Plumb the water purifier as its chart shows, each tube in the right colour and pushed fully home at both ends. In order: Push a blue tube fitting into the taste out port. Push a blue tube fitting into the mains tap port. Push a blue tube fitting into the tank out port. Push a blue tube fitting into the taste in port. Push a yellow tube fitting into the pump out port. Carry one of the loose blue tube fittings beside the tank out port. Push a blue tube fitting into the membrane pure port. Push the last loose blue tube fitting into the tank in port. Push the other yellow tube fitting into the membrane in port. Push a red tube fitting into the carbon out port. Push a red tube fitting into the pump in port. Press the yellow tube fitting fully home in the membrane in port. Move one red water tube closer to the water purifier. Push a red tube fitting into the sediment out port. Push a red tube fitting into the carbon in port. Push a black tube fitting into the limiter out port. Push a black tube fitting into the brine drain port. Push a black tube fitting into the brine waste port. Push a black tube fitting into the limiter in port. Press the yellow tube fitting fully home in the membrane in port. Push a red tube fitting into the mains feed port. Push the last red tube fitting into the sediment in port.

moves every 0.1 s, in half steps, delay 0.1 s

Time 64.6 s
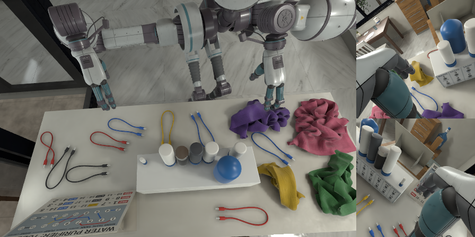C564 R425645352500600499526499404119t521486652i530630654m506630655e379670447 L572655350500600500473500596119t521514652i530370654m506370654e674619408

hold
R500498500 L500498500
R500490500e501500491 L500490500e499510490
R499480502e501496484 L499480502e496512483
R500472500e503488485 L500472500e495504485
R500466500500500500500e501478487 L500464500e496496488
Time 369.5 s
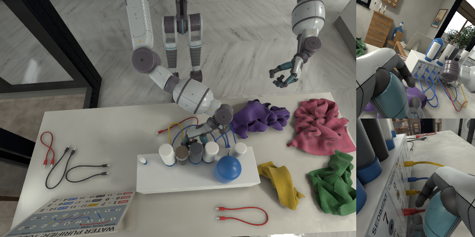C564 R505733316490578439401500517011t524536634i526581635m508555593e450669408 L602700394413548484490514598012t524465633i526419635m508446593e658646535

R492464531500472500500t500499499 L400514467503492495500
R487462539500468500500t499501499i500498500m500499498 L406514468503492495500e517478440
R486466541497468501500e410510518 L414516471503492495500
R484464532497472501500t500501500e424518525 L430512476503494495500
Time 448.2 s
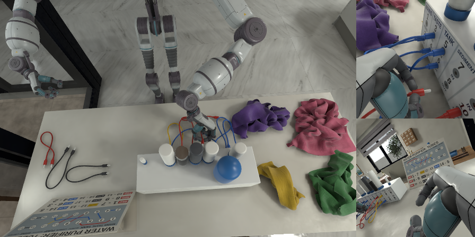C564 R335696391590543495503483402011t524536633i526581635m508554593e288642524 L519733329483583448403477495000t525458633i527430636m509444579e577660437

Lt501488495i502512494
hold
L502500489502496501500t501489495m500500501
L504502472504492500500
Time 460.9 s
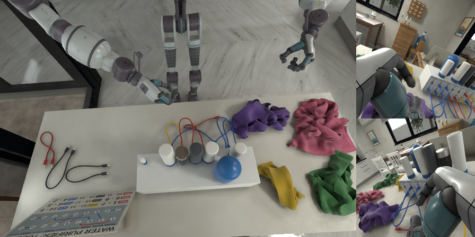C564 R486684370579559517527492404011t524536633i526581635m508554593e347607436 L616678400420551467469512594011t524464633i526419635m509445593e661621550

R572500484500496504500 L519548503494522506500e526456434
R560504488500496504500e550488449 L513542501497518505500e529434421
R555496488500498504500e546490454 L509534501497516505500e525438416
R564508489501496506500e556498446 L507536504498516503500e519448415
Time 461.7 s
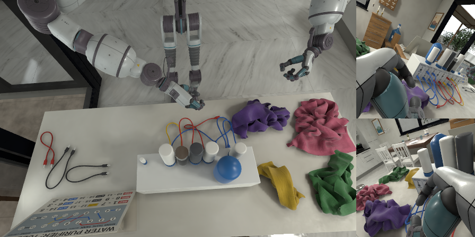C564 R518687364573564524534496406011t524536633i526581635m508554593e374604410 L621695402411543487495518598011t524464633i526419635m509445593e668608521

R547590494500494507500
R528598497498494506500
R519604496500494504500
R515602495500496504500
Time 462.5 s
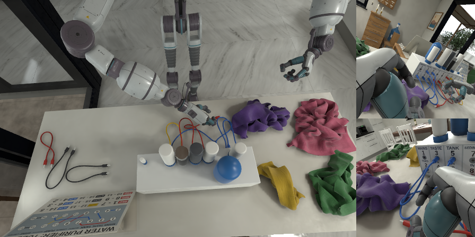C564 R532725361564570531544500410011t524536633i526581635m508554593e396628401 L621696402411543488495517598011t524464633i526419635m509445593e668608520

R500516500499500502500
hold
hold
hold
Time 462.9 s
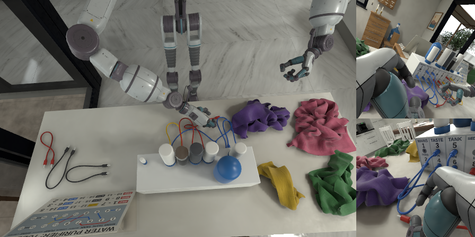C564 R533730361563571531544500410011t524536633i526581635m508554593e398631401 L621695403411543488495517598011t524464633i526419635m509445593e668608520

R502504501500506500500
R502506501500512500500e497508505
R500510504499518502500
R501510506499520502500
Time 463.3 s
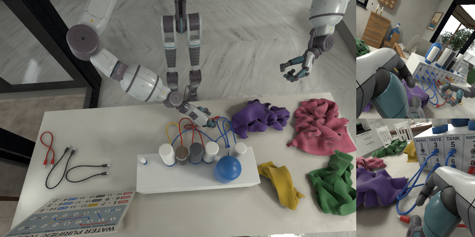C564 R533731361565571529540500408011t524536633i526581635m508554593e397632402 L621696403411543488495517598011t524464633i526419635m509445593e668608520

R500514507499520502500
R502510504499520502500
R502510504499522502500
R504510505499522502500e504518505
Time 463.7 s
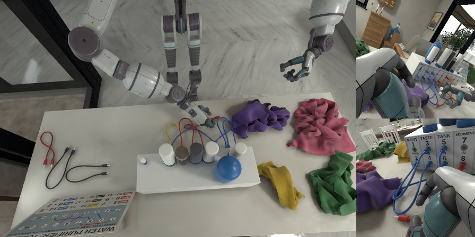C564 R533733362567572518526500404011t524536633i526581635m508554593e396636403 L621695403411543488495517598011t524464633i526419635m509445593e668607520

R501514506499520502500e507520504
R504516505499518502500e508524505
R507526504501514503500e512530508
R509526501499508502500e513530506
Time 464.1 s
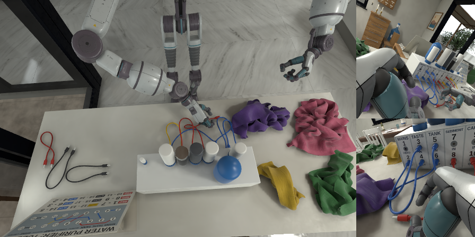C564 R534736362568573508512500401011t524536633i526581635m508554593e397641405 L621696403411543488495517598011t524464633i526419635m509445593e668607520

R504524500500504500500e508522505
R500520500
R500512500
R499514502
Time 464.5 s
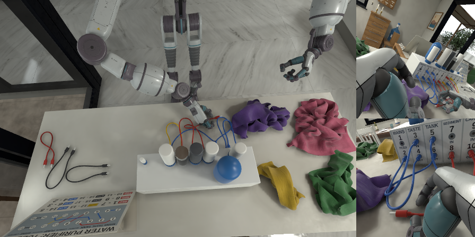C564 R535741362568573505508500400011t524536633i526581635m508554593e399646406 L621695402411543488495517598011t524464633i526419635m509445593e668608520

hold
R500510500
Rm500500501
hold
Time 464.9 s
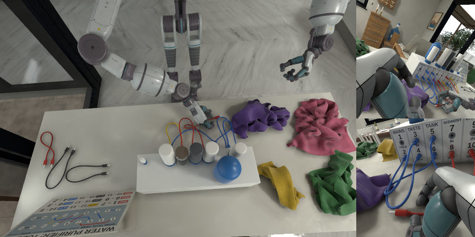C564 R535742362568573506508500400011t525536633i526580635m508554592e400646406 L621696403411543488495517598011t524464633i526419635m509445593e668607520

Ri500499501
R500506500t499504501i501496501
R500504500
Rt499504500i500495500
R500504500i500494500
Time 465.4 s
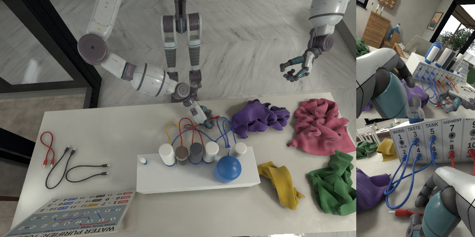C564 R535741362568573506508500400006t525539633i527576636m508554592e400646406 L621696403411543488495517598011t524464633i526419635m509445593e668608520

Rt499502500
Rt499503500i501494500
Rt499503500i501494499
Rt499504500i501494500
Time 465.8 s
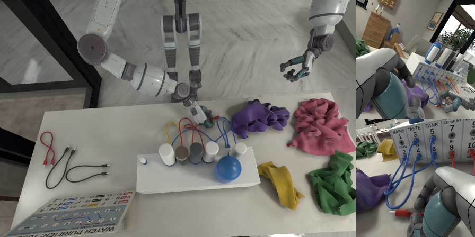C564 R535741362568573506508500400000t525541633i527570636m508554592e400646406 L621695403411543488495517598011t524464633i526419635m509445593e668608520

R500504500t499504500i500495499
Rt499505500i500495499
Rt499505500i501496499
R500504500t499505499
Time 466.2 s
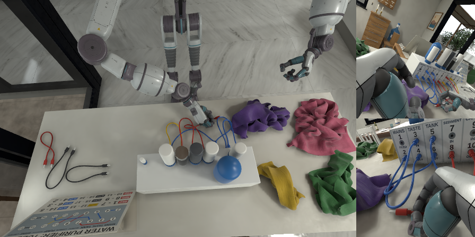C564 R535741362568573506508500400000t525544634i528565636m508554593e399646406 L621695403411543488495517598011t524464633i526419635m509445593e668608520

Rt500505497i501495497m500500499
Rt501514492i502487491m500500497
R499504502t502522487i504480486m500499496
R497500512500496500500t502523486i504479485m500500496
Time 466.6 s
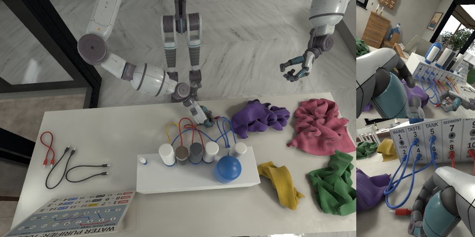C564 R535741362568573506508500400000t526546634i529564635m508554591e399646406 L621696403411543488495517598011t524464633i526419635m509445593e668608520

R493496526500492500500m500500496
R489494536500490500500m500500496e480492506
R488494540500490500500t502520489i504482488m500500496e478492508
R489498543500490500500t501516491i503485490m500500496e479498510
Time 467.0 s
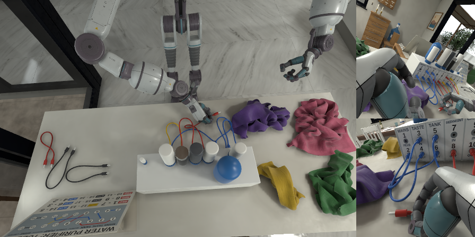C564 R533740369567573510514500401000t525546634i528564636m508554585e396645407 L621695403411543488495517598011t524464633i526419635m509445593e668607520

R489506543500492500500t500512493i502489493m500500496e481504511
R490508538501494498500t500512494m500500496e484506511
R491506532501494498500t500512494m501500496
R494502520m501501497
